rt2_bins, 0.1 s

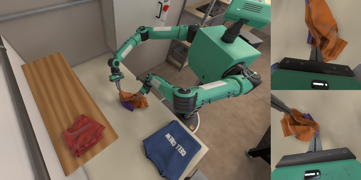R 708 -150 926, -2 52 -85, 94 31 17, 3. L 570 -46 891, 47 5 -88, -65 -66 -39, 2. Base. Camera 818 473 1776, -22 -54 -81, -95 31 5

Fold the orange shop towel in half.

0 128 128 132 128 125 140 254 128 133 134 126 132 126 255 128 128 128
